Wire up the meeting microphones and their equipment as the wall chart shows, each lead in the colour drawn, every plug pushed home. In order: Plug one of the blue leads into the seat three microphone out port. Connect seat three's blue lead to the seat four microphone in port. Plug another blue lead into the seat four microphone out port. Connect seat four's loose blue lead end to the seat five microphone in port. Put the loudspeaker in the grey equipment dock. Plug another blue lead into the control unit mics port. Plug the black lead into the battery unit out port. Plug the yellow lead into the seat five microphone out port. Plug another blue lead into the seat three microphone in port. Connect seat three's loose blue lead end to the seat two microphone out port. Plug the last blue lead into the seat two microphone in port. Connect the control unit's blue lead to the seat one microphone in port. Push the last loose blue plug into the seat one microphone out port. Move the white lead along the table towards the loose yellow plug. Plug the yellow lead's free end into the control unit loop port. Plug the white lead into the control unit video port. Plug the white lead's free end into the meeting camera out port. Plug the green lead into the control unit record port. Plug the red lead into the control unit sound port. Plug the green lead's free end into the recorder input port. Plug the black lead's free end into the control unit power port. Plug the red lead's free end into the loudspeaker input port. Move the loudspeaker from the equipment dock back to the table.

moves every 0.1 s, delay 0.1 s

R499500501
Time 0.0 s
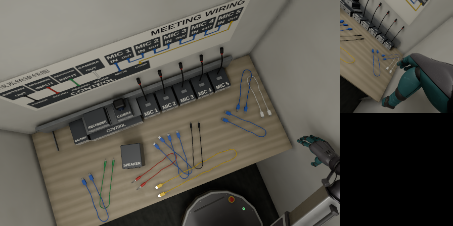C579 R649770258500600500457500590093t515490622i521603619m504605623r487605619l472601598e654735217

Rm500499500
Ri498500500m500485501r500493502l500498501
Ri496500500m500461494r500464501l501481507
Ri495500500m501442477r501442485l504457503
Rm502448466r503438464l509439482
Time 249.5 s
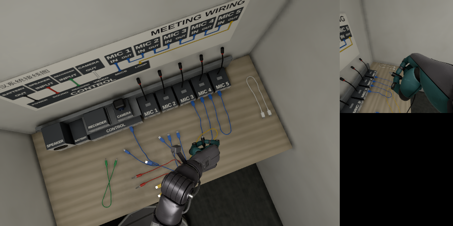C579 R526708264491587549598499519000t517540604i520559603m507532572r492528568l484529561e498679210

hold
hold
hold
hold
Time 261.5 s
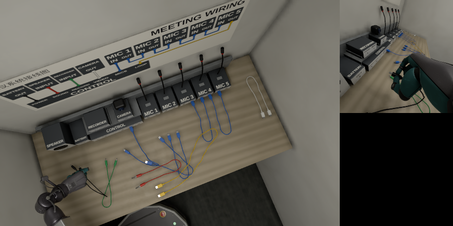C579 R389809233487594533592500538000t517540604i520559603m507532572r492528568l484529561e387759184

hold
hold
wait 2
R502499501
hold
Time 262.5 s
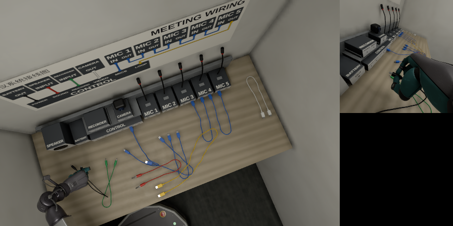C579 R389810234487594533592500538000t517540604i520559603m507532572r492528568l484529561e388763186

R498547522500502500500
R495544525502501500500
R492540528504500502500
R490537530507498503500
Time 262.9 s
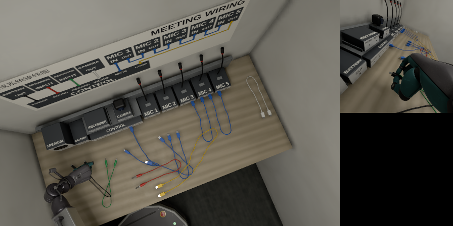C579 R387829243488593534593499537000t517540604i520559603m507532572r492528568l484529561e384779195

R488534532509498503500
R487531532508498503500
R490523527505498503500
R494514518
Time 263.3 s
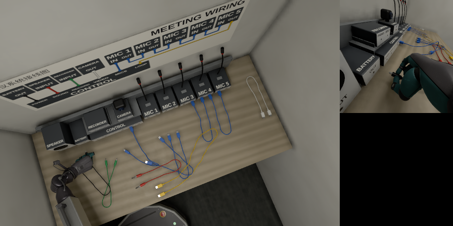C579 R383842254483589542592499539000t517540604i520559603m507532572r492528568l484529561e382791201

R496508512
R497506509
R498505507
R499503505
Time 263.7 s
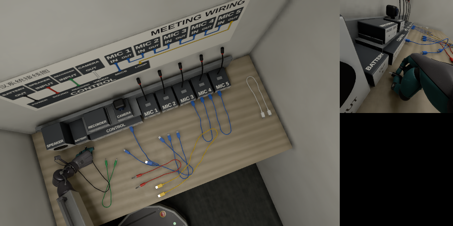C579 R380847260481588544592500540000t517540604i520559603m507532572r492528568l484529561e380795206

hold
hold
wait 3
R500500501
R500500503500498500500
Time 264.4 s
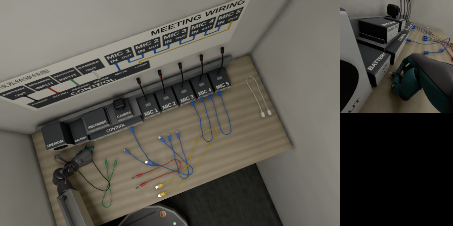C579 R380847261481588544592500540000t517540604i520559603m507532572r492528568l484529561e380796207

R499501504499497499500
R499501504498496499500
R499500504
R499500504
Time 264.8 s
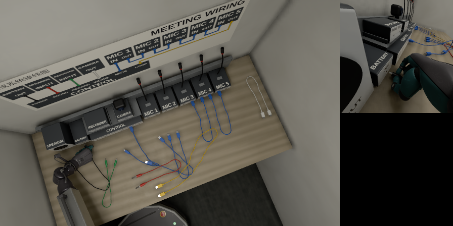C579 R379848263480589541590500544000t517540604i520559603m507532572r492528568l484529561e380796209

R498500505
R499500505
R499500504
R499500503
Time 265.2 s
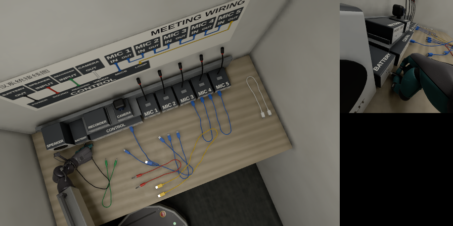C579 R378848264480589541590500544000t517540605i520559603m507532572r492528568l484529561e379796210

R499500503
R499500504
R499500504
R499500504
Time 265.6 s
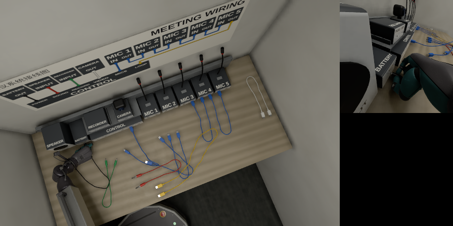C579 R378848265480589541590500544000t516540604i520559603m507532572r492528568l484529561e379796211

R499500504
R500500500
hold
hold
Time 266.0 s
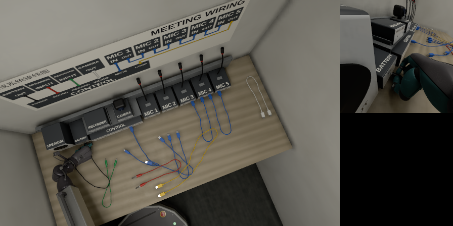C579 R378848265480589541590500544000t517540604i520559603m507532572r492528568l484529561e379796211

R501500501
hold
hold
hold
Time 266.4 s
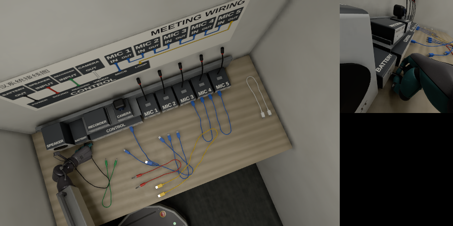C579 R378848265480589541590500544000t517540605i520559603m507532572r492528568l484529561e379796211

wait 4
R500500501
R499500502
R499501503
R499501504
R498501505
R498500506
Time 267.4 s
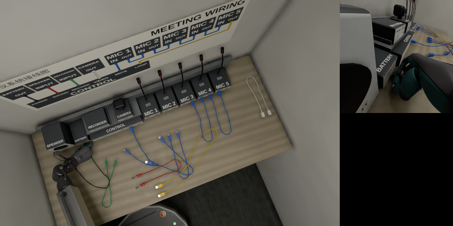C579 R378848266480589541590500543000t516540604i519559603m507532572r492528568l484529561e379796212

R498501506
R498501507
R498502507
R498502508
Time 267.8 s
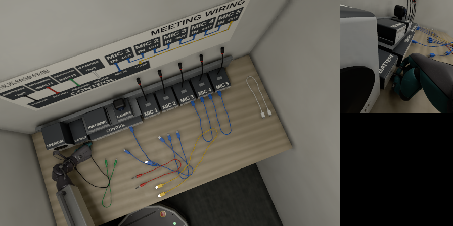C579 R377847267480589542590500543000t515540604i519559603m507532572r492528568l484529561e378796213

hold
hold
R499501507
hold
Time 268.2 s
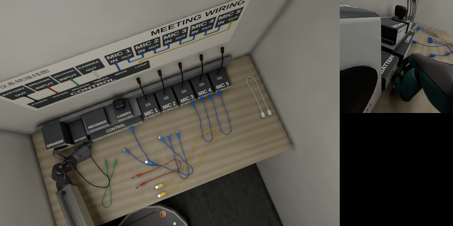C579 R377847267480589542590499544000t514540603i519558603m507532572r492528568l484529561e378796213

hold
hold
hold
hold
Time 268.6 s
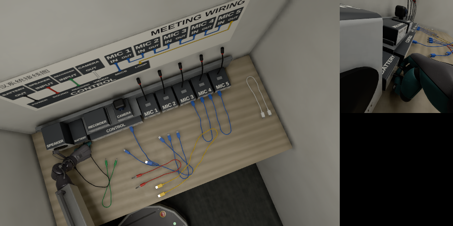C579 R377847267480589542590499543000t513539603i520558603m507532572r492528568l484529561e378796213

hold
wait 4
R499502505
R499502506
hold
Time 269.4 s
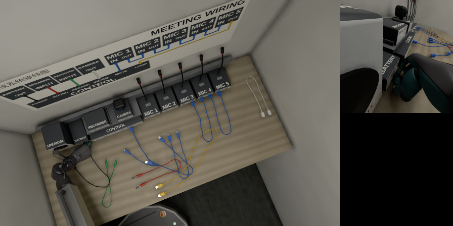C579 R377847267480589542590499543000t513539603i520558603m507532572r492528568l484529561e378796213

R499502507
R499502508
R501501501
R501501501
hold
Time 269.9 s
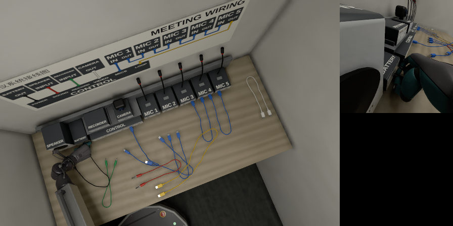C579 R377847267480589542590499544000t514539604i520558603m507532572r492528568l484529561e378796213

hold
hold
hold
hold
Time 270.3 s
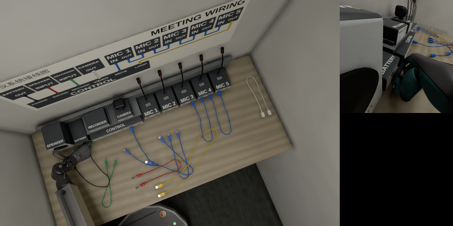C579 R377847267480589542590500543000t514539604i520558603m507532572r492528568l484529561e378796213

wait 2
R500502503
R500502504
hold
R499502505
hold
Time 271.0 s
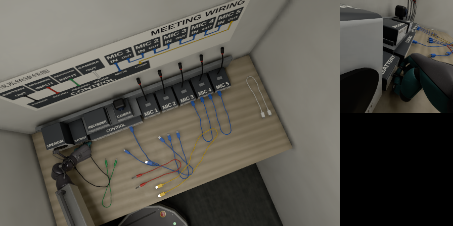C579 R377847267480589542590500543000t514539603i520558603m507532572r492528568l484529561e378796213

hold
R500501501
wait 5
R500502503
R500502504
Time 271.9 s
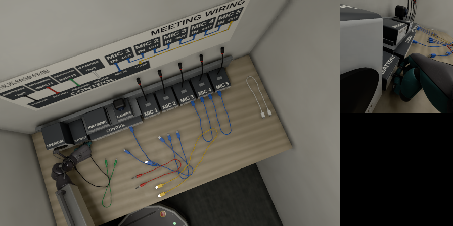C579 R377847267480589541590500544000t514539604i520558603m507532572r492528568l484529561e378796213

R499502505
R499502506
R499502507
R498502508
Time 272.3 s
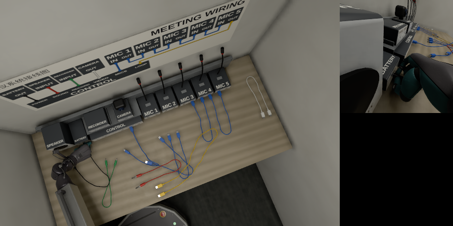C579 R377847268480589542590500543000t514539603i520558603m507532572r492528568l484529561e377796214

hold
R500501501
hold
R501502502
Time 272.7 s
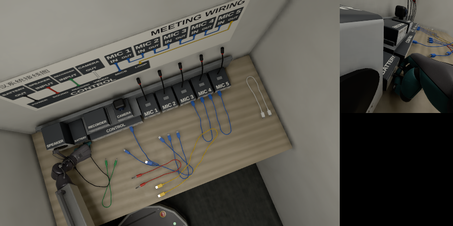C579 R377847267480589542590500543000t514539603i520558603m507532572r492528568l484529561e377796214

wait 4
R500502504
R499502505
R499502506
R498502507
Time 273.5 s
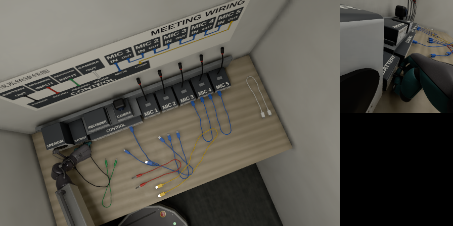C579 R377847268481589542590499543000t513539603i520558603m507532572r492528568l484529561e377796214

R498502509
R498502509
R500501501
R501502500
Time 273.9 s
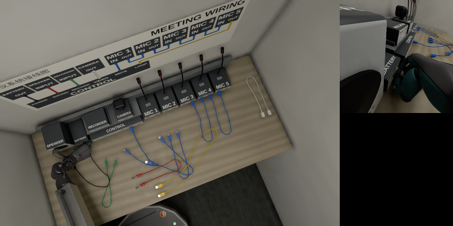C579 R377847268480589542590500543000t512539603i520558603m507532572r492528568l484529561e377796214

hold
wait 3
R501502501t505515491i502488493r500500498l500500502
R501502500t501505498i500496498r500500499l500500501
Rt500499500i500501500r499500500l501500500
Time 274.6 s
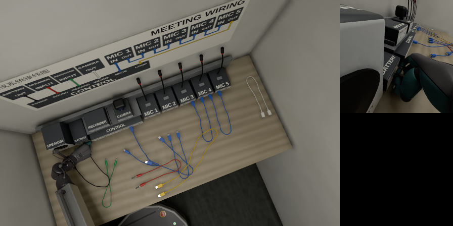C579 R377847268480589542590499544000t514539603i519558603m507532572r492528568l483529561e378796213

R501502500r499500500l501500500
Rt500499500i500501500r500500499
R502502499t500498501i500501501r500500499
R504502493500502500500t500496501i500504501
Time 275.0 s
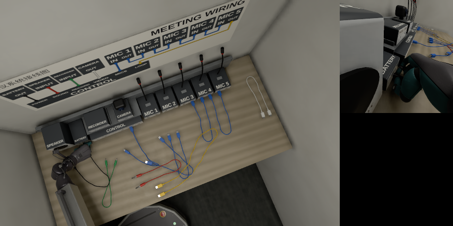C579 R377848267480589541590500544000t513538603i519559603m507532572r492528569l483529561e378796213

R506503486500504500500t501492500i499508502m500501505r500501503l500501502
R507503483500506500500t502490501i499510502m500502509l500502505
R507502485500505500500t503493501i498505501m500502509l500502505
R505501492500503500500t503498500i499501501m499503509r499501503l500501504
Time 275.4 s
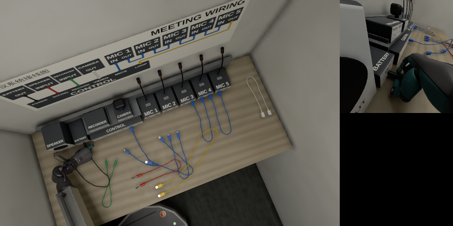C579 R379849262483589543592499538007t515529604i519568605m507533578r492529571l483530564e378797208

R502501497m499503506r499501503
Rm500501503r499501503l500501502
Rm500501502r500501503l500501502
Rr500501503l500501502
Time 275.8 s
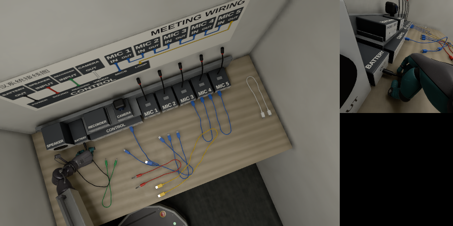C579 R380849260484589543593499537008t517528604i518568605m506535586r492531576l482531568e378797208

Rl500501502
Rt500501500i500498500m500501501l500501503
R500500502t500504500i500495499
hold
R500500502t500504500i501495499
Ri501495499
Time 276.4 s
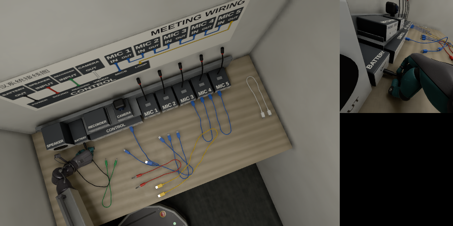C579 R380849261484589543593499537003t517532604i518564605m506536587r492531578l482532570e378797208

Rt500502500i501495499
Rt500502500i500495499
Rt500503500i500495499
Rt500503500i499500500
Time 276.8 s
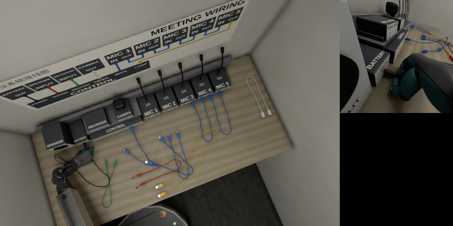C579 R380849261484589543593499537000t517535604i519557604m506536587r492531578l482532570e378797208

Rt500504500i500501500
Rt500504500
hold
Rt500503500
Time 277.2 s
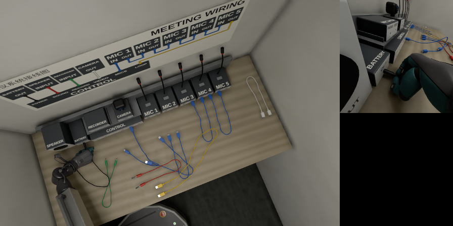C579 R380849261484589543593499537000t517539604i519558604m506536587r492531578l482532570e378797208

Rt501502498i501496498m500500499l501500500
R501500500t502507494i502490494m500498496r500499496l501500497
R501500499t502508494l502499496
R501500499i502491495m500498496r500499496
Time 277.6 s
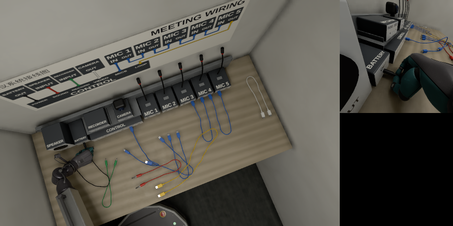C579 R380849261484589543593499537000t518540603i520556603m506535584r492531576l482532568e378797208

Rt501510494i502491494m500498496r500499496l502499496
Rt501512493i501489493m500498496r500499496l501499496
Ri499488492m500499496r500499496
Rt502514491i503487491m500499496r500499496l501499496
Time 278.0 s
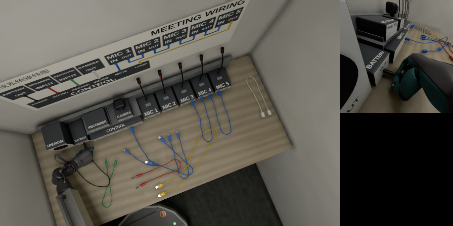C579 R380849261484589543593499537000t518541603i520556603m506533579r492529571l483530563e378797208

Rt502516489i503485489m500499496r500499496
Rt502518487i503483487m500499496r500499496l501500497
Rt503519486i505482486m500499496r500499496
Rm500500496r500500496l500501499
R500500501l500501499
R499500503m500500497r500500497l500501499
R499500504m500500497l500501499
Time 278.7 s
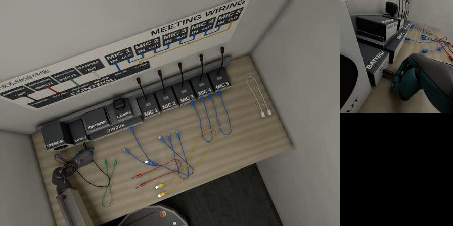C579 R380849261484589543593499537000t518541603i519555603m507532572r492528566l483530558e378797208

R498500504r500500497
R498500505
R497501507
R497501508
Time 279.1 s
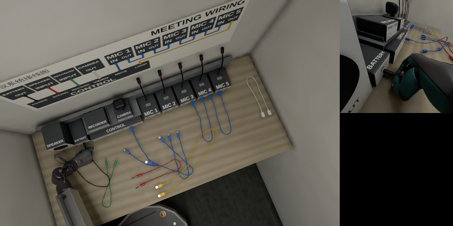C579 R380849261484589543593499536000t518541603i519555603m507532570r492528564l483531556e378797209

R497501508r499501499
R497501509
R497501510499500500500
Ri504482486
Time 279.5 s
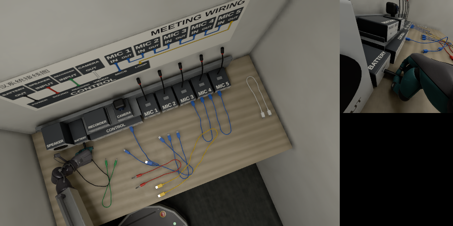C579 R379849262484589543593499536000t517540603i519555603m507532570r492529564l483531556e377797209

hold
hold
hold
R498501508
R497501509
